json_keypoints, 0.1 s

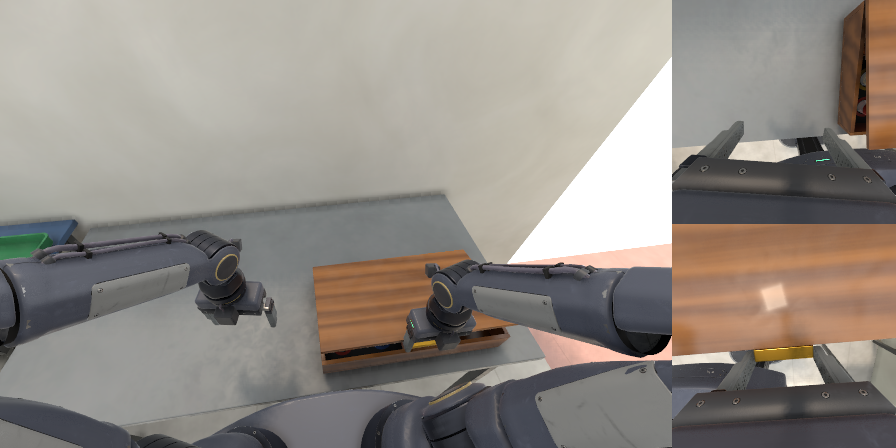R 235 -235 942, -3 0 -100, 0 -100 0, 80. L 321 146 982, 0 0 -100, -18 -98 0, 110. Base. Head -8 47. Camera 50 -10 1544, 67 -9 -73, -14 -99 0
{"right": {"points": [238.5, -235.1, 1061.6, 234.7, -185.2, 941.6, 234.8, -285.2, 941.7]}, "left": {"points": [320.7, 146.7, 1101.8, 309.4, 82.5, 981.9, 332.4, 210.4, 981.7]}, "base": [0.0, 0.0, 0.000], "head": [-0.138, 0.821]}

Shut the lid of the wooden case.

{"right": {"points": [238.8, -235.5, 1040.8, 230.6, -190.8, 920.9, 230.7, -281.3, 921.3]}, "left": {"points": [321.0, 145.5, 1101.9, 309.7, 81.5, 981.9, 332.7, 209.5, 981.9]}, "base": [-0.1, -0.1, 0.000], "head": [-0.141, 0.821]}
